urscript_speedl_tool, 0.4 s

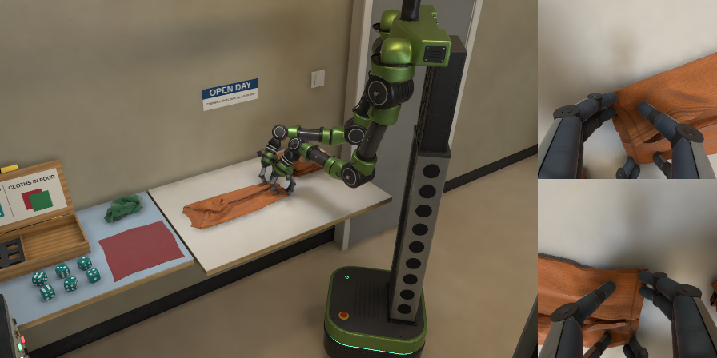R -9 1155 1896, -1 100 0, 71 1 71, 30, tips 0 -24 145, 12 23 147, -12 23 147. L 54 1156 1798, 0 100 0, -98 0 -20, 29, tips 0 23 145, 12 -23 147, -12 -23 147. Base. Camera 1981, -1 52 85, 100 1 0

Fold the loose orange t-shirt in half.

speedl(in_tool([0.000, 0.000, 0.013, 0.00, 0.00, 0.00]), a=5) # right
rq_move(194) # right
set_thumb([0.000, 0.000, 0.000]) # right
set_index([0.000, 0.000, 0.000]) # right
set_middle([0.000, 0.000, 0.000]) # right
speedl(in_tool([0.000, 0.000, 0.006, 0.00, 0.00, 0.00]), a=5) # left
rq_move(196) # left
set_thumb([0.000, 0.000, 0.000]) # left
set_index([0.000, 0.000, 0.000]) # left
set_middle([0.000, 0.000, 0.000]) # left
set_base([0.000, 0.000, 0.000])
